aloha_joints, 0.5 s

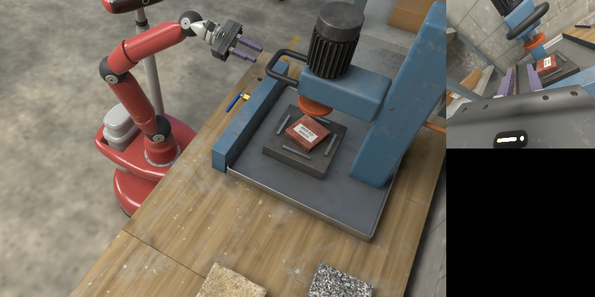R joints -41 -22 -12 82 134 -44 56, 459 56 1098, 99 1 -10, -3 -93 -37, 27. Torso joints 119. Camera 821 -764 1849, -29 51 -81, 87 50 1
[-0.713, -0.385, -0.206, 1.436, 2.347, -0.762, 0.985, 0.24, 0.119]

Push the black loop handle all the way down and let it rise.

[-0.754, -0.108, -0.447, 0.982, 2.442, -0.782, 0.574, 0.24, 0.119]
